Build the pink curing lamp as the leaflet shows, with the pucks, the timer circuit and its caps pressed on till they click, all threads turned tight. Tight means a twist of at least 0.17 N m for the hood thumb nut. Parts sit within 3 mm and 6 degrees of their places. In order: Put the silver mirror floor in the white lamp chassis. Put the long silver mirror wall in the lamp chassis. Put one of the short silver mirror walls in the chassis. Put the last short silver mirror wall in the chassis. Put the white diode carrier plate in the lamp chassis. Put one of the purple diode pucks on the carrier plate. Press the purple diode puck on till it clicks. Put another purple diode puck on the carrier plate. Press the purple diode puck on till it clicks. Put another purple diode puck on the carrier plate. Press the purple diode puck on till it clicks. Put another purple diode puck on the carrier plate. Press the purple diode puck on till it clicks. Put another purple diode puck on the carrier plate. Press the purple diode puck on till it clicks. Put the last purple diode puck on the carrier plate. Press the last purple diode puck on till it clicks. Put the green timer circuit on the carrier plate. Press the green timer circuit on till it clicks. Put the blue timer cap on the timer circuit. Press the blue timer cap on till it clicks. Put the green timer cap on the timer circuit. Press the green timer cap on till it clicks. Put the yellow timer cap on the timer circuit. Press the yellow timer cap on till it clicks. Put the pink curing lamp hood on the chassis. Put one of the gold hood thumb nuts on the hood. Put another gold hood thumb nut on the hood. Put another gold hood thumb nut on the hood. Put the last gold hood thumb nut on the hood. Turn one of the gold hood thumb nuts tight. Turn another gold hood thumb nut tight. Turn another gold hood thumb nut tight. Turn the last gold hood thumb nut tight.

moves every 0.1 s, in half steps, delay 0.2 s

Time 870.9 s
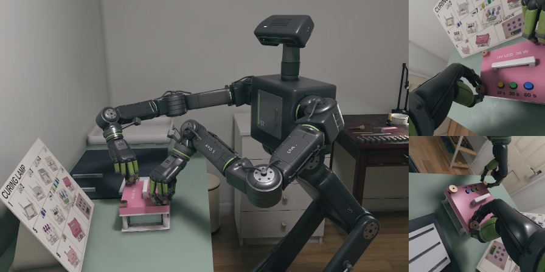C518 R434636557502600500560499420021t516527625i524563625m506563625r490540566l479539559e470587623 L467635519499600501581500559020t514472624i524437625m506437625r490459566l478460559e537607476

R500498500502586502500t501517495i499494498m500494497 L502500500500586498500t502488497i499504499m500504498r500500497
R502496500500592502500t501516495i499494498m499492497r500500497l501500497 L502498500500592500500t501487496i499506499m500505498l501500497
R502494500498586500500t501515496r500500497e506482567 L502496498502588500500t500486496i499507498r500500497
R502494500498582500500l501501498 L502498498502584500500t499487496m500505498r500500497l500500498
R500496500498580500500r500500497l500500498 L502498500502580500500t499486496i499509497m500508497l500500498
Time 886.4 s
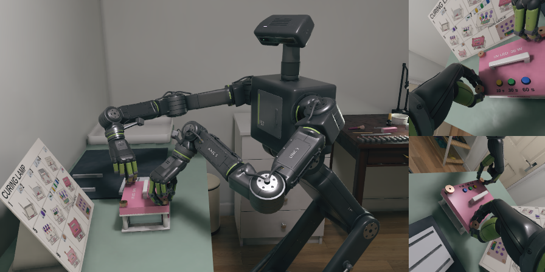C518 R433637557501600502536501407017t515531624i523563624m507563625r491540564l479540558e470589633 L467636519500600500593500536018t516471624i523439625m506438624r490460564l479461558e542610474

R502496498498584500500l501500498e505484557 L502498498502586500500r500500497
R500494500498580500500t501512497i499496499m499493497r499500497l500500498 L502496498502582500500t499486496m499508497r500500497l500500498
R500496500498578500500t501514496m499492497r499500497l500500498 L502498498502580500500r500500497l500500498
R500496500498578500500t501516495i499495498m499491497l500500498 L502498498502578500500t499487496l500500498
R500496502500580500500r500501497l500501498 L502498498502578500500r500499497l500499498
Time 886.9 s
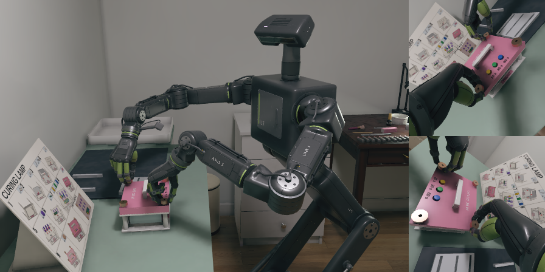C518 R434637557501600501459502409017t516531624i523562625m506563625r490540560l479540554e471585648 L467636519500600500591500458016t517470624i524439625m506438625r491460560l479461554e549606466

R500496500500582500500t501516495i499494498m500490496l500501498 L502498498502582500500
R500496500500588500500 L502498498502588500500
R500496502500596500500t501513496i499495498m500491496r500501499l500501499 L502498498502596500500t499486496r499499499l500499499
R500496502500600500500t500511497i500496499m499493497l500501499 L502496498502600500500
R500496502500602500500r500501499 L502496500500602500500
